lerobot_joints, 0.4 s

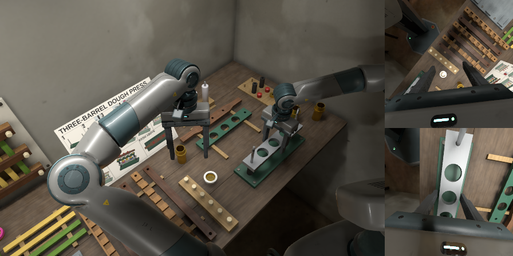R joints 110 29 -111 108 -76 75 -42, 566 -114 82, 0 0 -100, 90 44 0, 73. L joints 128 44 -100 107 -51 107 -131, 465 251 308, -20 6 -98, 27 96 0, 88. Torso joints 583. Base. Camera -39 345 997, 65 -14 -75, -28 -96 -6
{"right_j1.pos": 110.5, "right_j2.pos": 28.7, "right_j3.pos": -111.0, "right_j4.pos": 107.7, "right_j5.pos": -76.1, "right_j6.pos": 74.7, "right_j7.pos": -41.9, "right_grip.pos": 57, "left_j1.pos": 128.0, "left_j2.pos": 44.3, "left_j3.pos": -99.8, "left_j4.pos": 106.6, "left_j5.pos": -50.6, "left_j6.pos": 106.8, "left_j7.pos": -131.2, "left_grip.pos": 69, "t1.pos": 582.6, "forward.pos": 0.0, "left.pos": 0.0, "turn_left.pos": 0.0}

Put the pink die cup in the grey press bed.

{"right_j1.pos": 112.6, "right_j2.pos": 29.0, "right_j3.pos": -109.5, "right_j4.pos": 107.1, "right_j5.pos": -73.6, "right_j6.pos": 76.9, "right_j7.pos": -43.0, "right_grip.pos": 57, "left_j1.pos": 128.6, "left_j2.pos": 55.0, "left_j3.pos": -106.6, "left_j4.pos": 103.2, "left_j5.pos": -52.2, "left_j6.pos": 107.2, "left_j7.pos": -116.4, "left_grip.pos": 60, "t1.pos": 583.0, "forward.pos": 0.0, "left.pos": 0.0, "turn_left.pos": 0.0}
